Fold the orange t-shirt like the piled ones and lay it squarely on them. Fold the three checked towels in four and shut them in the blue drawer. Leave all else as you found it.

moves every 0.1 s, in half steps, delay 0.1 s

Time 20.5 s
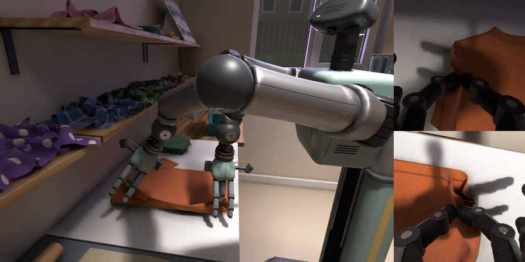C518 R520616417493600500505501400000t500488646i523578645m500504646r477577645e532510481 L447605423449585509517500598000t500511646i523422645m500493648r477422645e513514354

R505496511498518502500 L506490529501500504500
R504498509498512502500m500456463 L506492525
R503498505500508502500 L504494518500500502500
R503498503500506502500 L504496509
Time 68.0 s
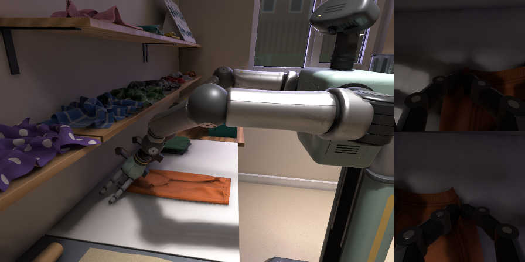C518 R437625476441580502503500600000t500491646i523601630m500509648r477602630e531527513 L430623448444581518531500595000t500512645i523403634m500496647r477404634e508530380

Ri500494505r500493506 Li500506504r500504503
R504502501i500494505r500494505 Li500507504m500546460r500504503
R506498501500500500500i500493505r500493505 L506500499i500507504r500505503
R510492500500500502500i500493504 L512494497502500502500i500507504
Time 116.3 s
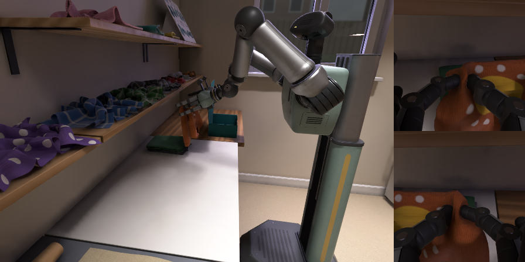C518 R492566562409541503504500600003t500486645i523588641m500507644r477577645e577502626 L487564532413541528531500595003t500516645i523422645m500495645r477422645e545476465

R479510498500500508500t500523488m500471481 L477512499502500508500
R479516496502500508500m500472482 L479516498502500508500
R482516500502500508500t500517492i500499500m500479489r500498501 L484516500503500505500
R485516499499500506500t500516493m500480490 L488518501503500505500
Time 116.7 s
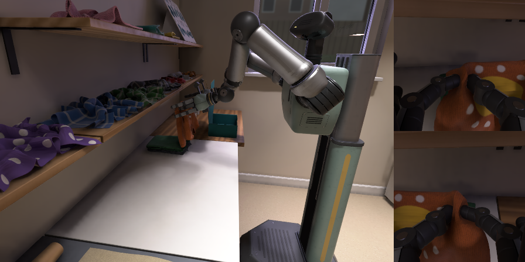C518 R487569562407536504504500600003t500486644i523588641m500506644r477578645e576507627 L482567532411536529531500595003t500516645i523422645m500495645r477422645e542480467

R490518500499500504500t500518491m500477487r500499500 L490518500e479530505
R491520498501500504500t500522489i500497502m500473483 L490522500501500504500e475534497
R491522498501500504500t500521489i500495503m500474484 L489522498501500504500e474536495
R493522497501498504500t500515493m500481490 L493522497e476536495
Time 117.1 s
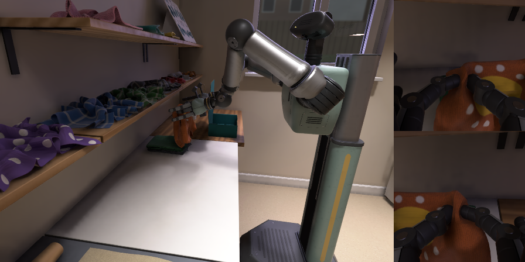C518 R484573563406533504504500600003t500486644i523586642m500506644r477576646e575511628 L479572533410533529531500595003t500516645i523422645m500495645r477422645e538486468

R496516499i500498501 L498518498502500502500e478532495
R500514500500500502500t500517492m500479489 L500516498502500502500e480532492
R502510498498500502500t500515493m500481490 L500512498500500502500e484526493
R502504498r500501500 L502506498500500502500
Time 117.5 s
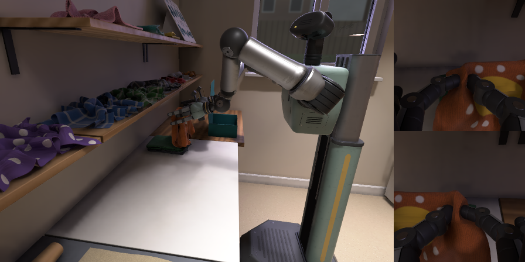C518 R483578563405531504504500600003t500486645i523582644m500507644r477577646e574511628 L478576533410531529531500595003t500516645i523422645m500495645r477422645e533493466

hold
hold
hold
hold
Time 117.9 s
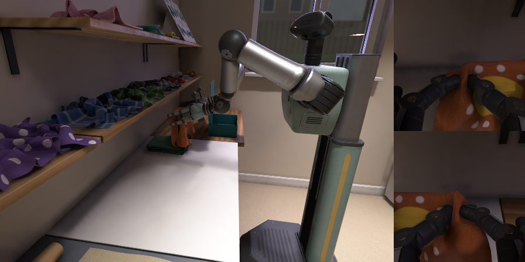C518 R483578563405531503504500600003t500486645i523582644m500507644r477578645e574511628 L478577533410531530531500595003t500516645i523422645m500495645r477422645e532494466

hold
hold
R502498498
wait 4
R500502498 L500502498
R498506498 L498506498
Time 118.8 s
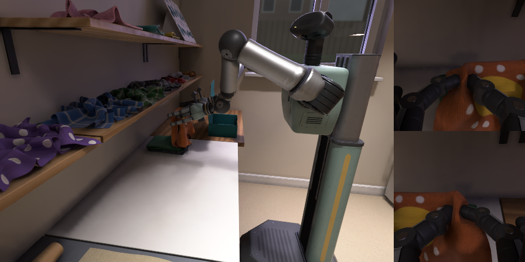C518 R483578563405531503504500600003t500486645i523582644m500507644r477578645e574511628 L478577533410531530531500595003t500516645i523422645m500495645r477422645e532494466

R496510499 L496510499
R494512499 L494512499
R492514500 L493514497e491516496
R490514500 L491516498e488522490
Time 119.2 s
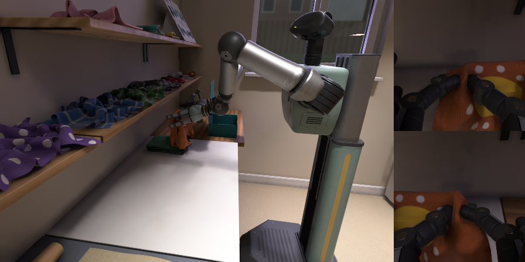C518 R482581564405531503504500600003t500486645i523582644m500507644r477578645e573511627 L476579533410531529531500595003t500516645i523422645m500495645r477422645e532496467

R488516501 L490516500e487524488
R488516501 L490516500e487524488
R490514500 L490514500e488522490
R490514500 L489514498e490518490
